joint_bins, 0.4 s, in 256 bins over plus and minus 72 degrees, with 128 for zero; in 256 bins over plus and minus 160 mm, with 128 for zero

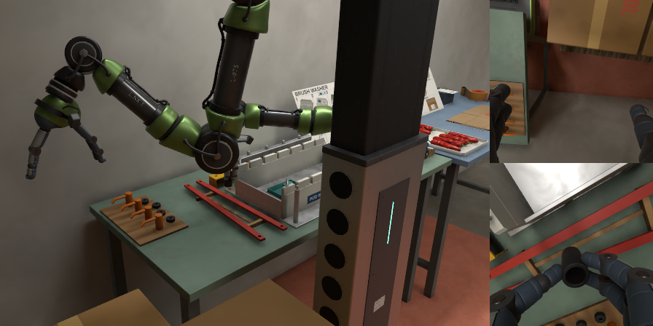R joints -46 -1 95 -37 -80 -109, 412 26 118, 1 1 -100, -92 39 0, 17, tips 0 -16 143, 12 19 146, -12 18 146. L joints 55 5 129 -22 -99 -155, 280 572 346, 0 0 -100, 0 100 0, 126, tips 0 75 145, 12 -74 147, -12 -74 147. Torso joints 772. Base. Camera -656 851 719, 71 -59 -39, -65 -76 0

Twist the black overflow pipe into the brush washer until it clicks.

135 104 151 125 113 148 4 128 128 128 128 128 128 128 127 127 128 128 128 128 128 128 255 128 128 128 128 128 128 128 128 128 128 128 128 128
